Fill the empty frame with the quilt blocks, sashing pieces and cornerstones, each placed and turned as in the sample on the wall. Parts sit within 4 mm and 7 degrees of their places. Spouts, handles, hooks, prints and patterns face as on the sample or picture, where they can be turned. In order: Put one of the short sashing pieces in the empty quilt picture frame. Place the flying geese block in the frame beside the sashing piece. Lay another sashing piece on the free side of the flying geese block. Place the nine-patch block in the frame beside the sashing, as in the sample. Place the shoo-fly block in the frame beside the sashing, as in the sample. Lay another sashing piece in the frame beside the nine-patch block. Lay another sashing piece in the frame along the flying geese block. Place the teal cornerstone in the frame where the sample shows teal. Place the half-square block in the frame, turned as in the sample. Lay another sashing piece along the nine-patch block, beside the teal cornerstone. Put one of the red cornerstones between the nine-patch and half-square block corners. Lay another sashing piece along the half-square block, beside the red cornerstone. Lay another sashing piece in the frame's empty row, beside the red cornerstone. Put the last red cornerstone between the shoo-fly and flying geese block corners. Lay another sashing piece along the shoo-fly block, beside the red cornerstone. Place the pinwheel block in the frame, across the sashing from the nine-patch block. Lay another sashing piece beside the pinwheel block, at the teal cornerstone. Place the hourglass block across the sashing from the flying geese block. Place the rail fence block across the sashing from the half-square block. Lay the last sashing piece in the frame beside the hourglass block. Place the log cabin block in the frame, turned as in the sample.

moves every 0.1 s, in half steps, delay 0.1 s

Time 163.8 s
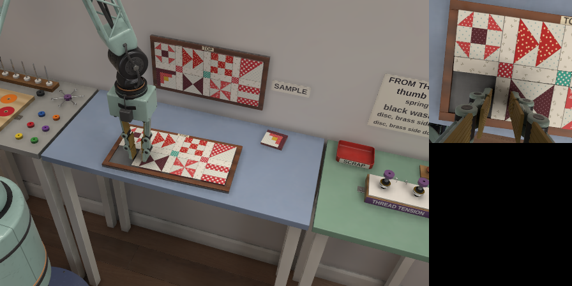C542 R449732497500600500597500475031e412537474

R502476500500500500540
R516470503500500500540
R536472508500502500540
R567478516500504500540
R595482524500504500535
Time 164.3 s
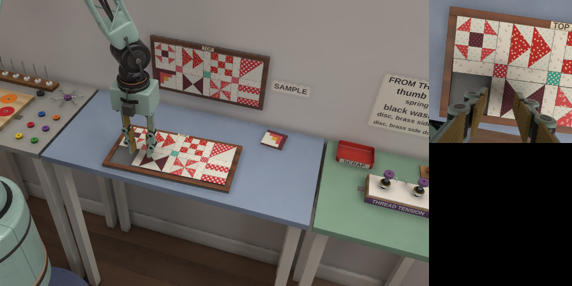C542 R453726497500600500597500475053e409535471

R610486527500504500500
R612488527500506500500
R611488525500506498500
R612492527500504496500
R611494525500504496500
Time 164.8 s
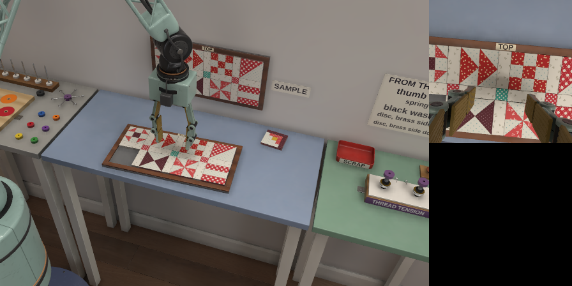C542 R480722504498600500595502470088e421541473

R612496527500504496500
R612498527500506496500
R612500527500506494500
R612504527500504494500
R612506527502504494500
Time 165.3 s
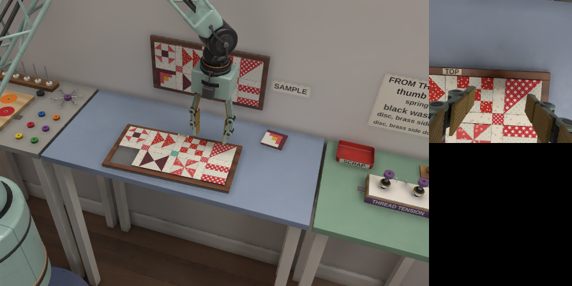C542 R509720511498600499594502466088e437551476

R612508527502506496500
R610510527
R612514527500504494500
R611514525500506494500
R606516527
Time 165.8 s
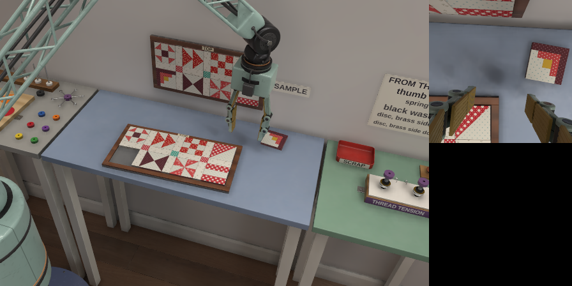C542 R539722518498600500592502462088e454567481

R597520524502504494500
R573524519
R545524511502502494500
R522516505
hold
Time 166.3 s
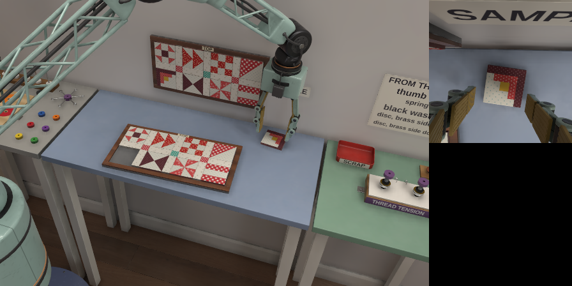C542 R560727523498600500591502459088e468583484

hold
hold
R500520502
R498538502
R498542502
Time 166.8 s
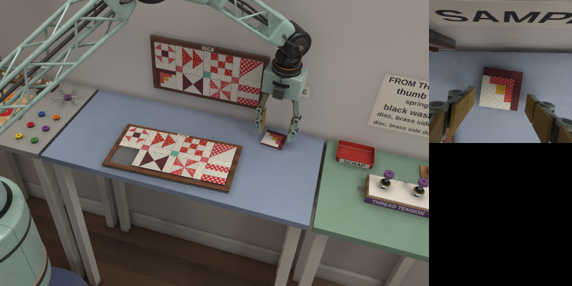C542 R561729523500600501591500459088e468583484

R500524500
R500508500
R500502500500500500484
hold
hold
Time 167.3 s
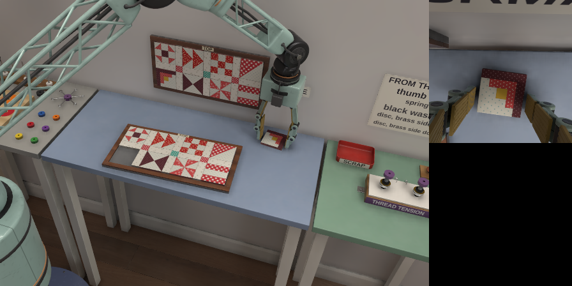C542 R561735524500600500591500459088e470586485

hold
hold
hold
R500498500500500500495
R500488500
R498476500500498500500
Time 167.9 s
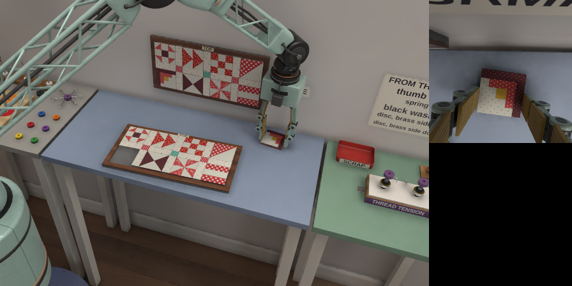C542 R561734524500600500591500459075e470586485

R484468497500494500500
R464468492500486500500
R433470486500474500500
R405472480498462500500
R391476479498456502500
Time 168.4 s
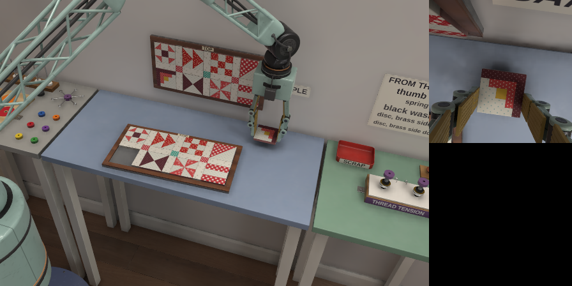C542 R551727521501600501596499472075e463577483

R389478479498456504500
R389482477498456506500
R389484477498454506500
R391486477498454506500
R389490479498456506500
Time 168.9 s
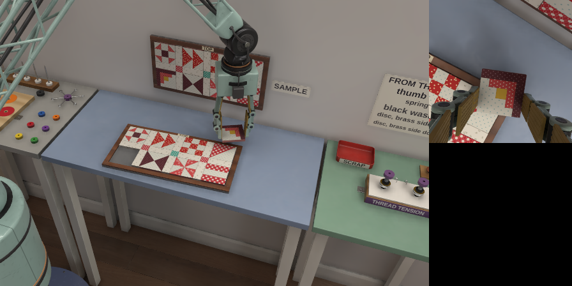C542 R522722515502600501599498514075e444558479

R389492479498456504500
R389494477498456504500
R389494477498456506500
R391498477498456506500
R391500477498454506500
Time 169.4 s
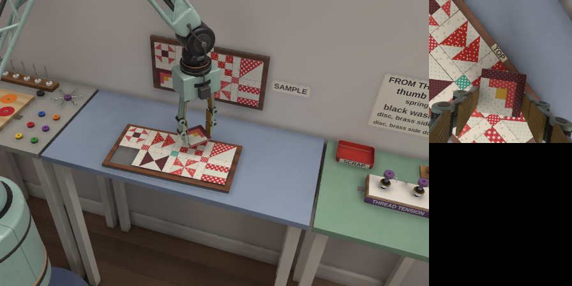C542 R493720509502600501585498552075e426545475

R391502477500454506500
R389504479500456504500
R389506479498456504500
R389508477498456504500
R391510477498456506500
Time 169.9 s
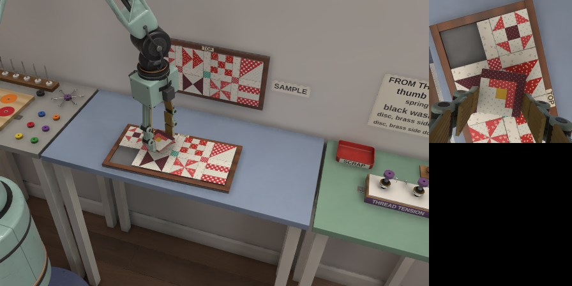C542 R463721503503600500557498582075e411536472

R395512479500458506500
R405514482500460506500
R431516486500470504500
R456516491498482504500
R480512497
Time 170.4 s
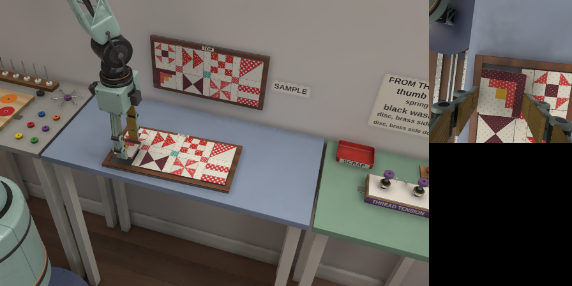C542 R440724498502600501527499596075e400531471

R496506500500498504500
hold
hold
R502514502
R502526502
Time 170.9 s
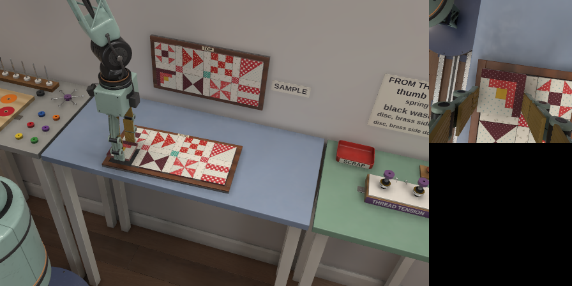C542 R439726498500600500525500597075e401532472

R502526502
R500514500
R504508502
R506508504
R506506502
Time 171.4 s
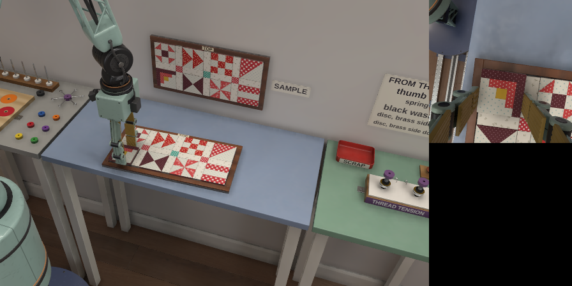C542 R439731499500600500525500597075e406535475

R502504500500500500510
R500502500500500500507
hold
hold
R500496500
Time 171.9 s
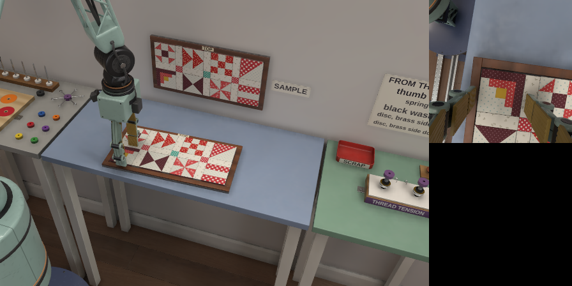C542 R440732499500600500525500597083e408536476

R500476500
R502456500500500500540
R512460499500500500540
R530478498500500500540
R560480498500500500540
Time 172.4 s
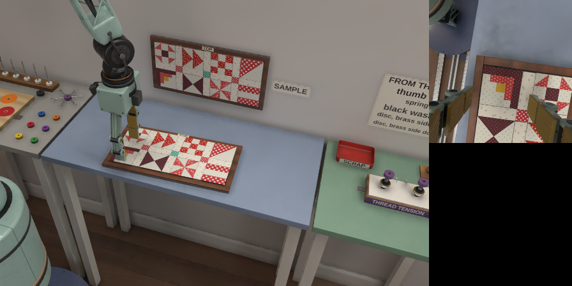C542 R441724499500600500525500597102e402532472

R584468497500500500540
R597462494500500500540
R599464494498500500538
R597464494498500498500
R598464496
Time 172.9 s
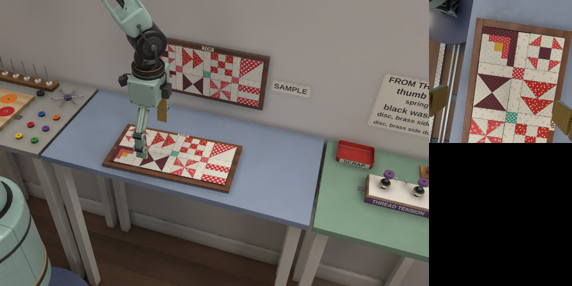C542 R464716498498600501525500597173e407533467

R599464494
R596466496
R592466496
R584468495
R562478496
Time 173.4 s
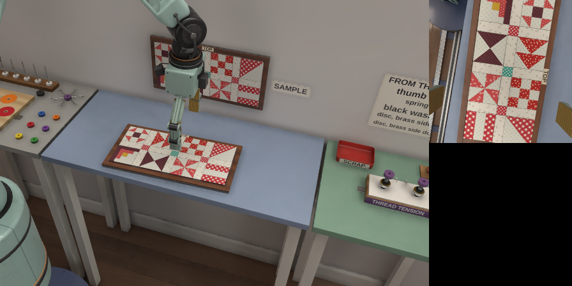C542 R489706497498600500525500597176e415536464

R538486498
R518494501
hold
R500502500
hold
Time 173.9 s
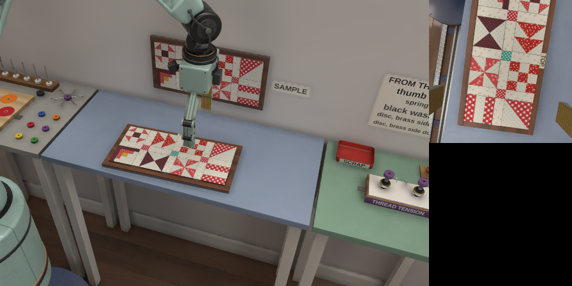C542 R496703496499600500525500597176e418537464

hold
hold
hold
hold
hold
